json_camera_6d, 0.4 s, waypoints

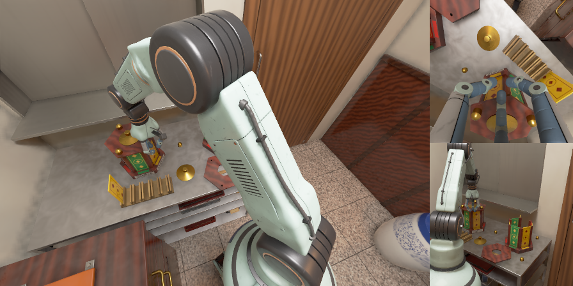R -243 16 674, 1 62 78, -88 38 -29, 19, tips 0 -18 147, 15 9 146, -15 9 147. Base. Head -34 51. Camera 756, 0 -62 -78
{"arm": {"position": [-0.243, 0.016, 0.674], "rotation": [0.478, 0.683, -0.552, -0.878, 0.382, -0.288], "gripper": 0.019, "thumb": [0.000, -0.018, 0.147], "index": [0.015, 0.009, 0.146], "middle": [-0.015, 0.009, 0.147]}, "base": [0.000, 0.000, 0.000], "head": [-0.596, 0.898]}

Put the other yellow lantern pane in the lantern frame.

{"arm": {"position": [-0.358, 0.098, 0.630], "rotation": [0.361, 0.725, -0.586, -0.932, 0.287, -0.220], "gripper": 0.020, "thumb": [0.000, -0.019, 0.147], "index": [0.015, 0.009, 0.146], "middle": [-0.016, 0.010, 0.147]}, "base": [0.000, 0.000, 0.000], "head": [-0.594, 0.898]}
